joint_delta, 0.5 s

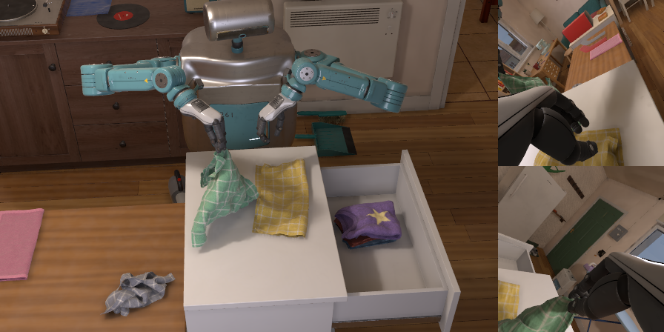R joints 130 39 -89 96 93 -50 25, 576 -62 475, 30 26 -92, 69 61 39, 0, tips 14 38 125, 22 51 126, 5 50 126. L joints 105 47 -62 134 96 -78 31, 363 89 341, 0 0 -100, -50 87 0, 24, tips 15 -27 124, 21 -66 126, 4 -66 125. Torso joints 241. Base. Camera 1986 -29 1600, -76 2 -65, 5 100 -2

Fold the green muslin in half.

R523491521490516539492500t501510497i499494498m500497499 L502500501500502499500501t500500500i500499500m500500500 T499
